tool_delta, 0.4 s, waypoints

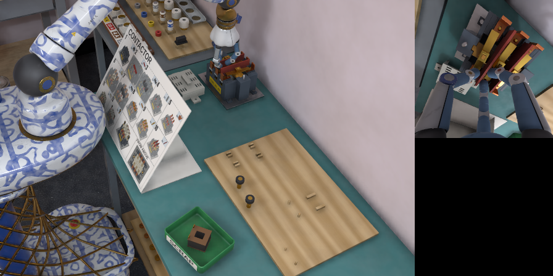R 96 1043 1331, 0 100 4, 52 4 -86, 18, tips 0 -17 147, 14 8 146, -15 8 147. Base. Camera 2006, 3 73 68, 100 -4 0

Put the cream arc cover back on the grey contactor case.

R488493468500500522501t500500500i500500500m499500499 B500499500
